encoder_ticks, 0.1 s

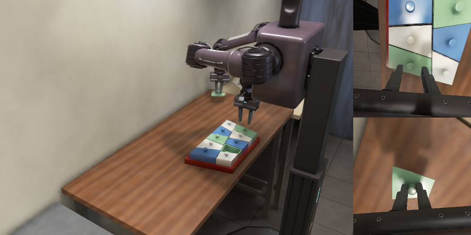R joints 78 47 -106 49 -65 9 -28, 554 -461 922, 1 0 -100, -83 -55 -1, 17. L joints 84 -16 -109 101 -74 -10 117, 235 -122 968, 1 0 -100, 100 1 1, 36. Torso joints 870. Base. Camera -308 1244 1739, 50 -73 -46, -83 -56 -1
2939,2581,841,2606,1305,2155,1727,17,3003,1869,806,3193,1207,1939,3375,36,870,0,0,2048

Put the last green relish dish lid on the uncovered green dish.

2982,2667,879,2804,1248,2085,1827,11,3061,1932,805,3284,1225,1964,3397,36,866,0,0,2048
